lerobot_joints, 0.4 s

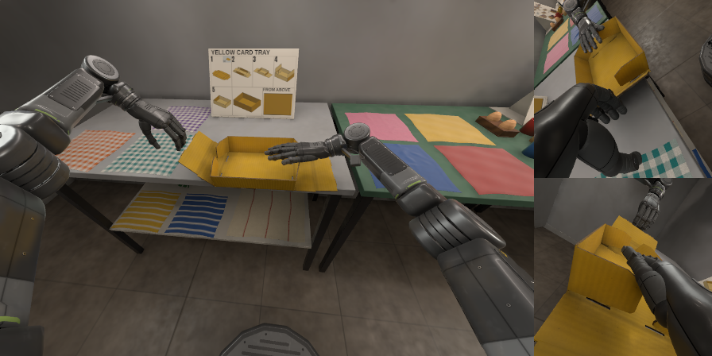R joints 79 18 -58 49 122 -75 -70, 609 -20 848, -11 47 -88, 3 88 47, 28, tips 56 104 74, 27 140 101, 4 153 102, -18 145 97, -40 123 85. L joints 109 40 -95 31 130 -100 -93, 600 382 939, 0 0 -100, -2 100 0, 57, tips 15 -11 124, 21 -83 125, 4 -83 125, -13 -84 122, -27 -85 109. Torso joints 183. Base. Head 6 36. Camera 162 10 1267, 70 9 -71, 10 -99 -2
{"right_j1.pos": 79.1, "right_j2.pos": 18.4, "right_j3.pos": -58.5, "right_j4.pos": 48.9, "right_j5.pos": 122.0, "right_j6.pos": -74.6, "right_j7.pos": -70.0, "right_grip.pos": 29, "right_thumb_x.pos": 56.0, "right_thumb_y.pos": 103.6, "right_thumb_z.pos": 74.2, "right_index_x.pos": 26.5, "right_index_y.pos": 140.4, "right_index_z.pos": 100.9, "right_middle_x.pos": 3.9, "right_middle_y.pos": 153.3, "right_middle_z.pos": 102.2, "right_ring_x.pos": -17.9, "right_ring_y.pos": 144.6, "right_ring_z.pos": 97.4, "right_little_x.pos": -39.8, "right_little_y.pos": 122.6, "right_little_z.pos": 85.5, "left_j1.pos": 109.1, "left_j2.pos": 39.8, "left_j3.pos": -94.9, "left_j4.pos": 30.6, "left_j5.pos": 130.0, "left_j6.pos": -100.4, "left_j7.pos": -92.5, "left_grip.pos": 59, "left_thumb_x.pos": 15.0, "left_thumb_y.pos": -11.2, "left_thumb_z.pos": 124.0, "left_index_x.pos": 21.0, "left_index_y.pos": -83.2, "left_index_z.pos": 125.2, "left_middle_x.pos": 3.9, "left_middle_y.pos": -82.9, "left_middle_z.pos": 125.1, "left_ring_x.pos": -12.7, "left_ring_y.pos": -83.9, "left_ring_z.pos": 121.6, "left_little_x.pos": -27.2, "left_little_y.pos": -85.3, "left_little_z.pos": 109.1, "t1.pos": 183.1, "forward.pos": 0.0, "left.pos": 0.0, "turn_left.pos": 0.0, "pan.pos": 6.1, "tilt.pos": 35.9}

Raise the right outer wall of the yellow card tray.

{"right_j1.pos": 79.2, "right_j2.pos": 18.2, "right_j3.pos": -58.3, "right_j4.pos": 48.7, "right_j5.pos": 121.8, "right_j6.pos": -74.9, "right_j7.pos": -69.6, "right_grip.pos": 30, "right_thumb_x.pos": 54.8, "right_thumb_y.pos": 104.0, "right_thumb_z.pos": 74.2, "right_index_x.pos": 27.0, "right_index_y.pos": 143.6, "right_index_z.pos": 96.7, "right_middle_x.pos": 3.9, "right_middle_y.pos": 153.3, "right_middle_z.pos": 102.3, "right_ring_x.pos": -17.9, "right_ring_y.pos": 144.7, "right_ring_z.pos": 97.3, "right_little_x.pos": -39.7, "right_little_y.pos": 122.9, "right_little_z.pos": 85.2, "left_j1.pos": 109.1, "left_j2.pos": 39.8, "left_j3.pos": -94.9, "left_j4.pos": 30.7, "left_j5.pos": 130.0, "left_j6.pos": -100.4, "left_j7.pos": -92.5, "left_grip.pos": 59, "left_thumb_x.pos": 15.1, "left_thumb_y.pos": -11.0, "left_thumb_z.pos": 124.0, "left_index_x.pos": 20.9, "left_index_y.pos": -83.1, "left_index_z.pos": 125.7, "left_middle_x.pos": 3.9, "left_middle_y.pos": -83.0, "left_middle_z.pos": 125.0, "left_ring_x.pos": -12.8, "left_ring_y.pos": -84.5, "left_ring_z.pos": 121.7, "left_little_x.pos": -27.2, "left_little_y.pos": -85.5, "left_little_z.pos": 109.4, "t1.pos": 182.8, "forward.pos": 0.0, "left.pos": 0.0, "turn_left.pos": 0.0, "pan.pos": 6.1, "tilt.pos": 35.9}
